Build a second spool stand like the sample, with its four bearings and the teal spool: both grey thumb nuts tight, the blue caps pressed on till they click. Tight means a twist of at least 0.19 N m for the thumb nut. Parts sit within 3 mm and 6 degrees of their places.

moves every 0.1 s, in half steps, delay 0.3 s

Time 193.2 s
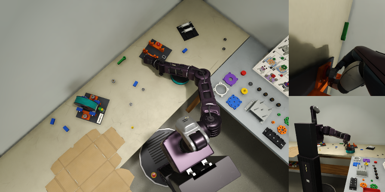C573 R503819422503562579400500503008t511524604i513553605m505537555r492533550l482533545e579764358

R494496494501528498500
R494496494501530498500
R494496494501530498500t509536481r499501499l500501499e463504495
R494496494500530500500
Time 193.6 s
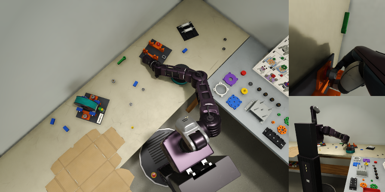C573 R503819422517562577403499522009t510524604i513553605m505538553r492534549l482534544e575767357

R493496493500530500500
R489496488500528500500t507533483r500501499
R488496490500528500500
R486496488500528500500
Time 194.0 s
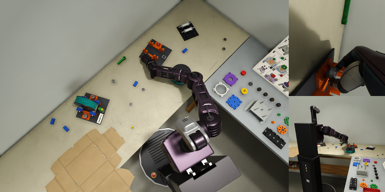C573 R504819423533562572409500542006t512526604i513552605m505538552r492535548l482534543e569768356

R483496486500526500500t506529484i507471482
R483496486500516500500
hold
Rt505527486i506475485r500501500
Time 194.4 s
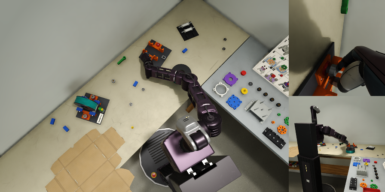C573 R505819423547562563420500560000t513530603i514547604m505538552r492535547l482535543e561770354

hold
Rt505524487i505479488
Rt506525486i505478487
Ri506475484
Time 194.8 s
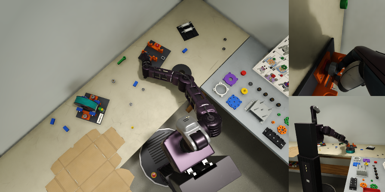C573 R504819423552562560424500566000t512535600i515541601m505538552r492536547l482535543e557770353

R502498497500500500500t508521488i506474483
R502498497t508521488i506474482
hold
Ri505479485
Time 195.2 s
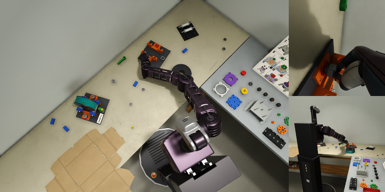C573 R503819422552562560424500565000t508541599i515541602m505538552r492536547l482535543e556770353

hold
Rt508515491
Ri504480486
Rt506507496i503489493m500500502r500499501l500500501
Rt504488504i500508502m500498504r500499504l500499502
